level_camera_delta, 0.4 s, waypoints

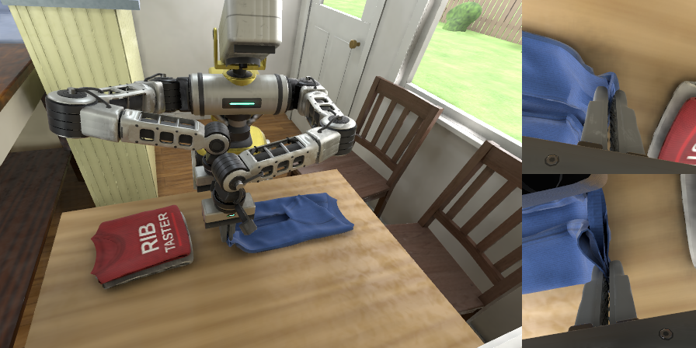R -70 549 521, 1 100 -3, -94 0 -33, 4. L -36 549 415, -3 100 3, -94 -2 -33, 5. Base. Camera 1395, 6 64 77, 100 -9 0

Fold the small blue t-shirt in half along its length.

R527458509498500504496 L528458508498500506495 B500500500
